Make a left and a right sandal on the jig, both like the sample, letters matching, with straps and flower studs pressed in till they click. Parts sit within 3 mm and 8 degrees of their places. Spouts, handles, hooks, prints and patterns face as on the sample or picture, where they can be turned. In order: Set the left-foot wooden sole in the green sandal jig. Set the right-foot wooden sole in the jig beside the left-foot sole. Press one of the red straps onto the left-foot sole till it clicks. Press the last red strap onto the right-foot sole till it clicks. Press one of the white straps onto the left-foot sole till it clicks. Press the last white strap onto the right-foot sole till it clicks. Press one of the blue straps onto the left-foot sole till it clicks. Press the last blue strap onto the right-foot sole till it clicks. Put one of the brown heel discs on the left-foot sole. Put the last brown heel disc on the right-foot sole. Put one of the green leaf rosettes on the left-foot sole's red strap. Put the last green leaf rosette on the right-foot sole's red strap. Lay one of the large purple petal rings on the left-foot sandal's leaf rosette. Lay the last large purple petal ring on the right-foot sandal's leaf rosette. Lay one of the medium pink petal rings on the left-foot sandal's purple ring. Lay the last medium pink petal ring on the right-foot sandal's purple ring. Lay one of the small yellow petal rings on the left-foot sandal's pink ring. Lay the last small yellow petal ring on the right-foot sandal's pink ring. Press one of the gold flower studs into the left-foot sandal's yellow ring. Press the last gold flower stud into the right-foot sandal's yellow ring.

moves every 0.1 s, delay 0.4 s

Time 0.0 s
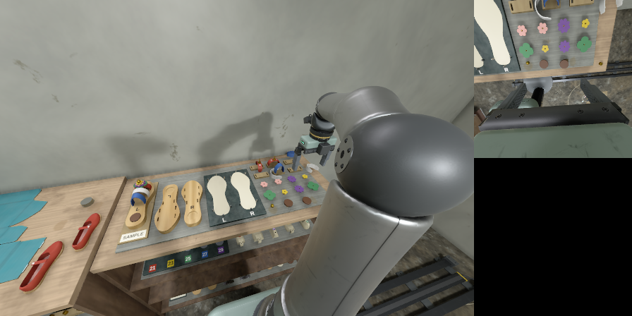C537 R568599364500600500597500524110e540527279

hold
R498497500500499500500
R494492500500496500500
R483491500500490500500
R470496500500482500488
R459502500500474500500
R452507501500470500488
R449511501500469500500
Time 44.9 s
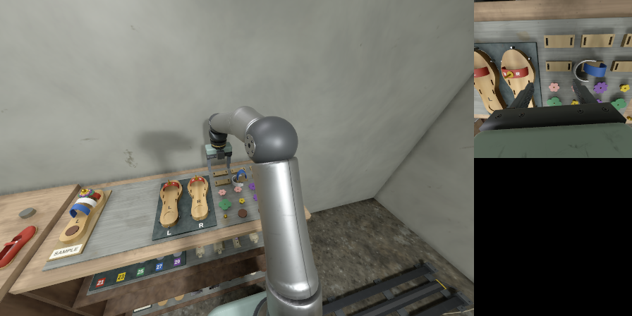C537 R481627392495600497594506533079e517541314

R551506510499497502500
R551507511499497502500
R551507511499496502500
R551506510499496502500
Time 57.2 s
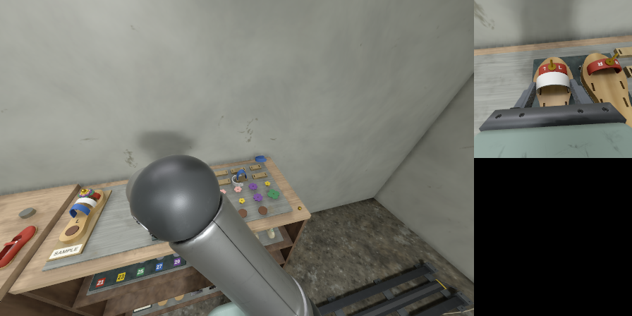C537 R423639369481564574597500525067e482539280

R501516499
R501517499
hold
hold
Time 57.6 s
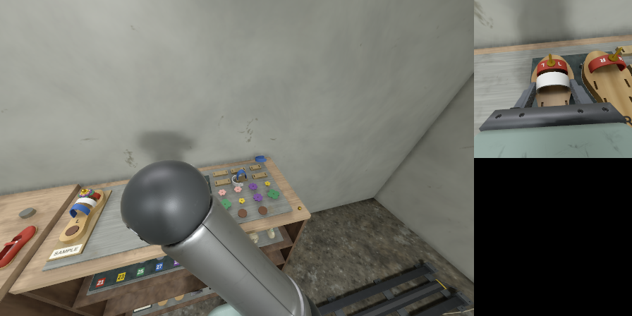C537 R423643369480560577597500525067e479541280

R501512500
R501509500
R501505500
R501501500
hold
R501501500499500499514
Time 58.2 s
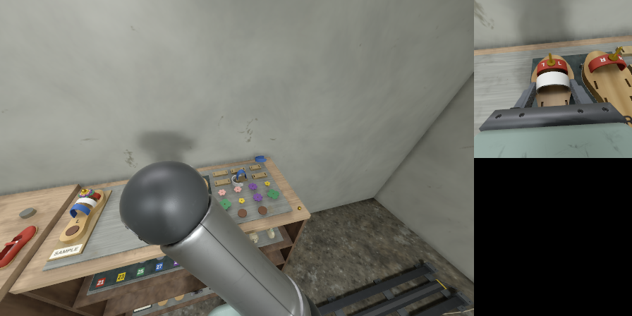C537 R423643369480560578597500525067e478542280

hold
hold
R500500500
hold
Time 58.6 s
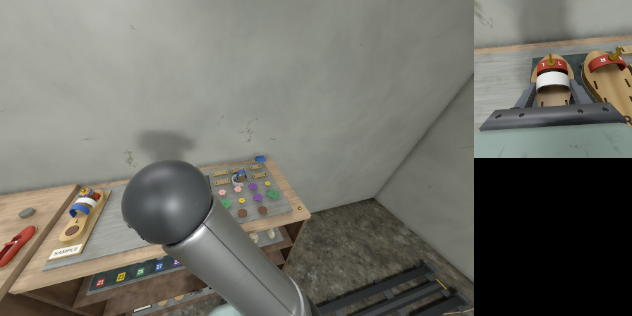C537 R423643369480561577597500526067e479541280

hold
hold
R500492500
R502482501499500500500
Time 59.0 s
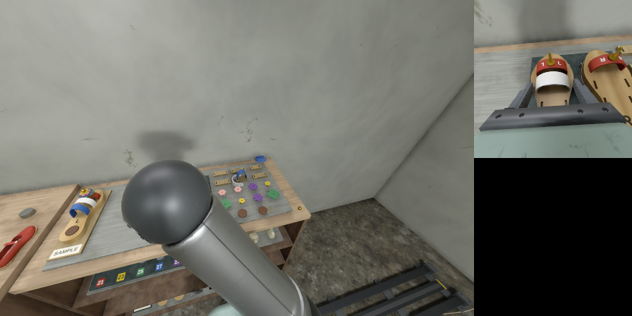C537 R423643369480561576597499526081e479541280

R508471502497499499500
R515466505495497497500
R524472508493495494500
R532483510490493492481
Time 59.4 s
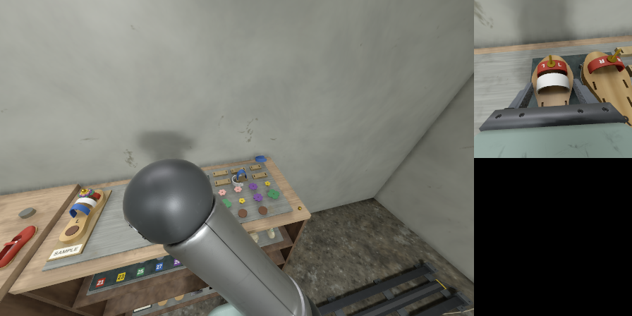C537 R423640369480562576597499526081e480541280

R538494512488491491500
R541501513487490491474
R542506513487490490500
R544508513487491490482
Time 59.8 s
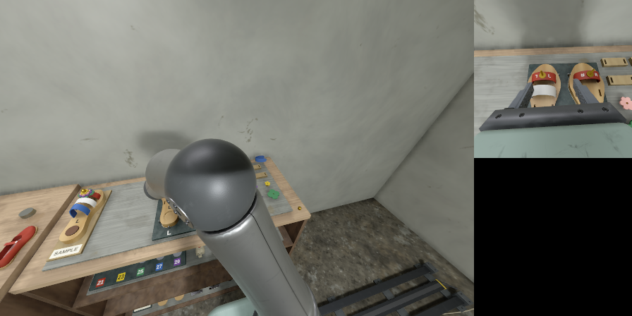C537 R432628371481569569595496531081e493534280

R546509513487491489500
R546509514487491488500
R546508514488491487500
R547507514489491487500
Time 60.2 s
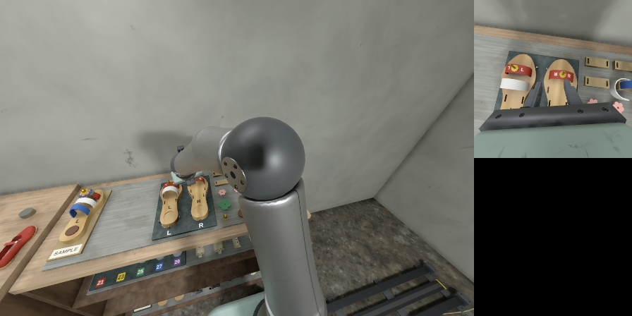C537 R450629377483584552589490545029e508531287

R547508514489492487500
R547509515490492487500
R545514514490493487500
R541518512491493488500
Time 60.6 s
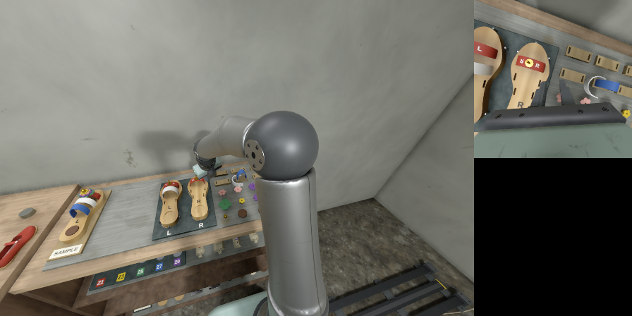C537 R470632383493594534580485559025e515532296

R528520508494495492500
R514518504498498496500
R504512501
R501505500500500499500
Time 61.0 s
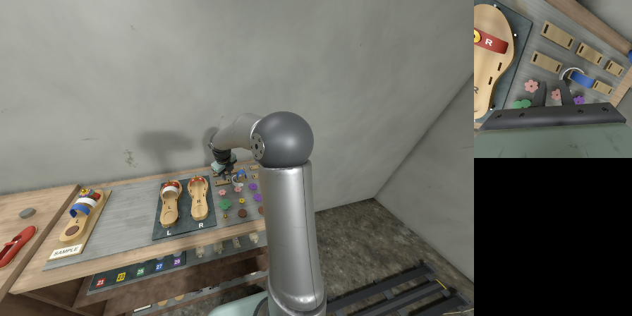C537 R490637389509598519569481570025e518536305

hold
hold
R499500500
hold
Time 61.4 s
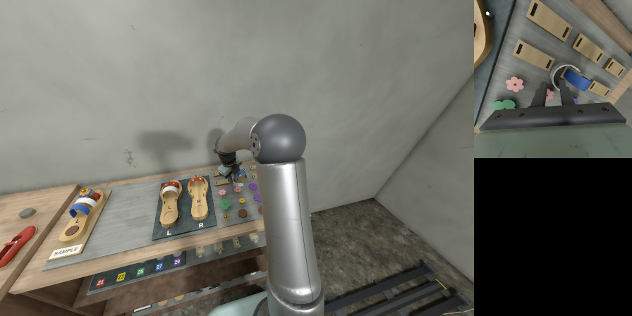C537 R496644391514598516565479573025e518539310

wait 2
R500504501
R501509502
R502512502
R502513502
R501511502
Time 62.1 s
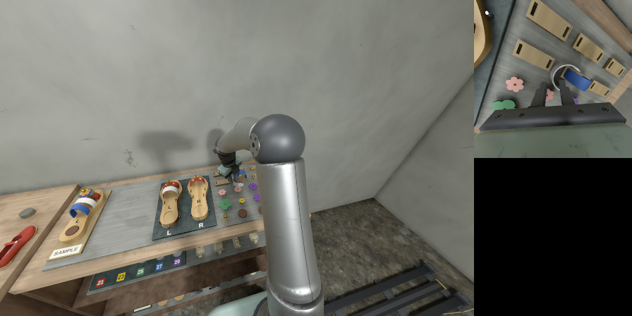C537 R496644391514598516565479573025e518539311

R501508501
R501504501
hold
hold
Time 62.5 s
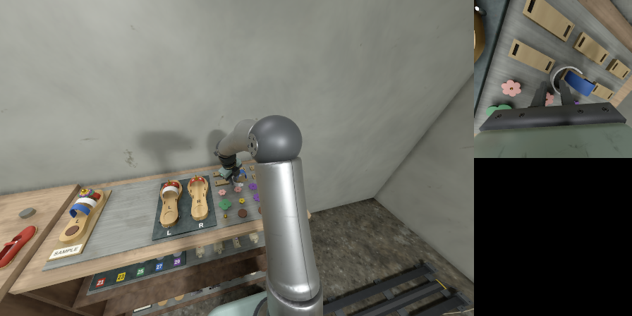C537 R496648392514598515565479573025e517541313

R500500500500500500475
hold
hold
R500500500
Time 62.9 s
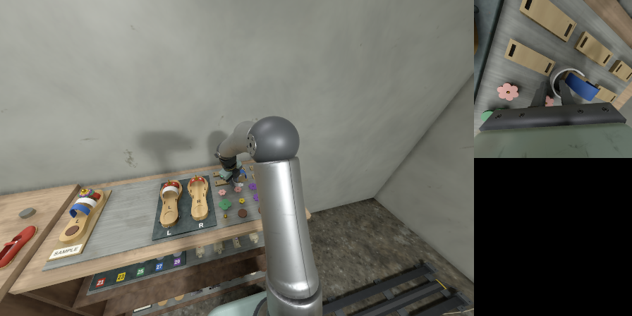C537 R497651392514598515565479573025e517542314

hold
hold
R500494500
R500487500
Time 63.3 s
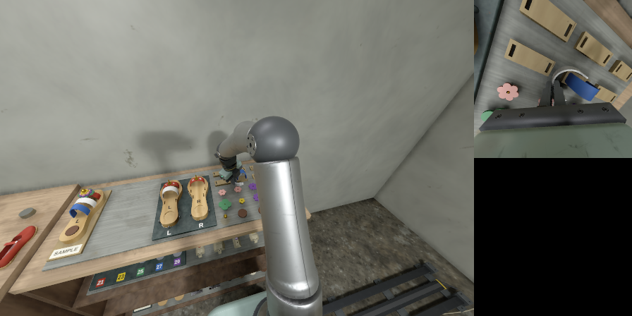C537 R497651392514598515565479573004e517542314

R500479500
R499474499
R496474496499501501500
R490476493499502502500
R480482484498505502500
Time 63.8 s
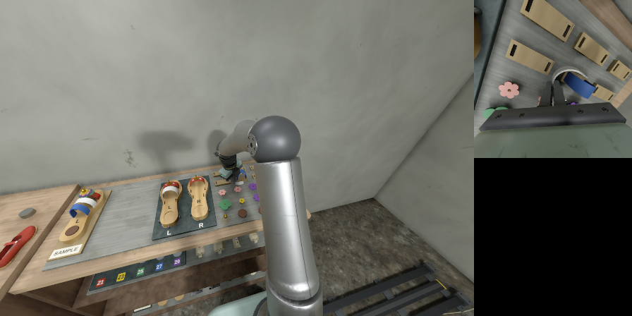C537 R496648392514598516565479573004e518541313

R469488475497508503500
R463494471497510504500
R461497469497510505500
R459499468496510505500
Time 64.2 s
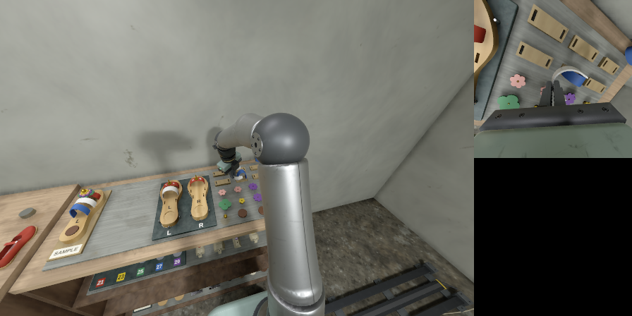C537 R494637390513598515566481572004e519537308

R459501469496510505500
R460502469497511504500
R461502469497510504500
R463505471497509505500
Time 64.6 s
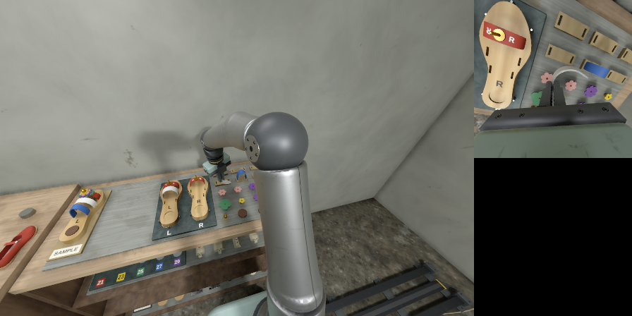C537 R479633378509599509577487563004e515535303

R468509476497508504500
R479511484498505503500
R490511492499503502500
R498507497
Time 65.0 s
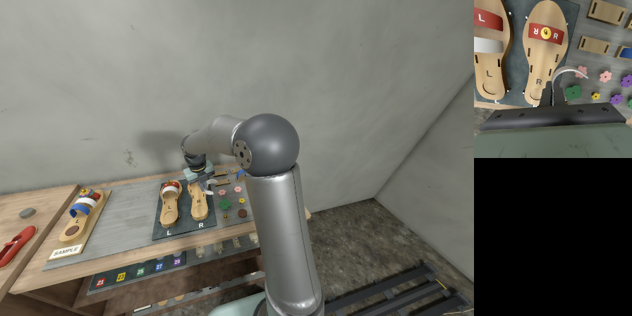C537 R461634364503600503586495551004e511535300

R499503500
hold
hold
hold
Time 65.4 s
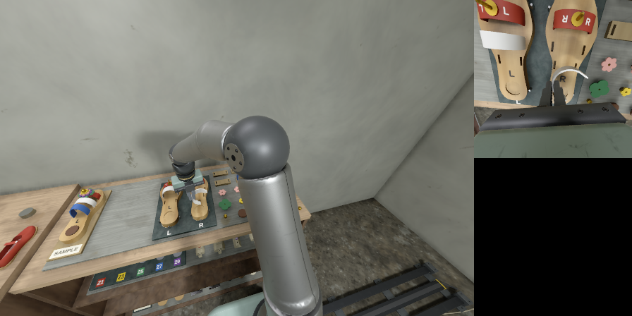C537 R452638357499600500590501543004e507535300

R500503500
R500507501500500499500
R500508501
R500505500
R501502499
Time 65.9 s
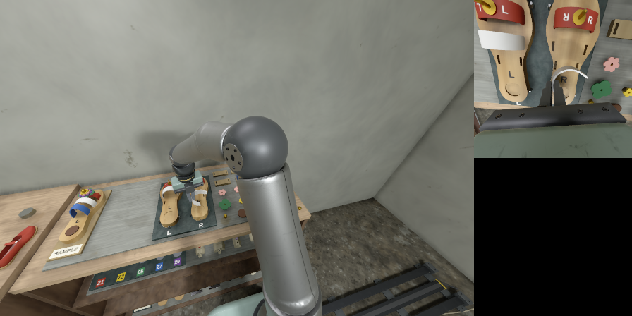C537 R451639357499600500590501543004e507536300

R500501500501500500513
hold
hold
hold
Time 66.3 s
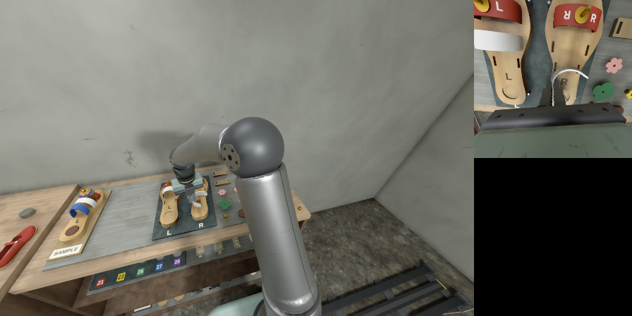C537 R452642357500600500590500543004e506536301

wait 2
R500494500499499500500
R501487500498498499500
R502483500496493497500
R503483500492488494500
R505489501488482490500
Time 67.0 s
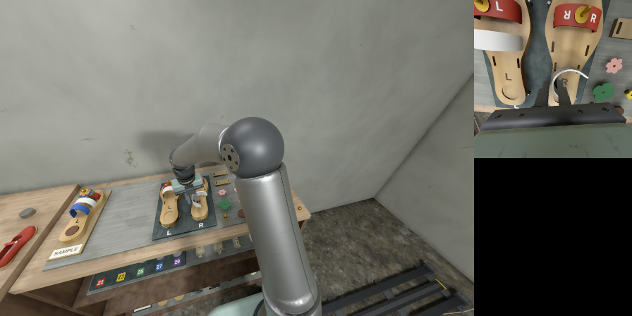C537 R452642357500600501590500543017e506536301

R506494502485477488522
R507497502485476486500
R508497503486475484526
R508497503487475483500
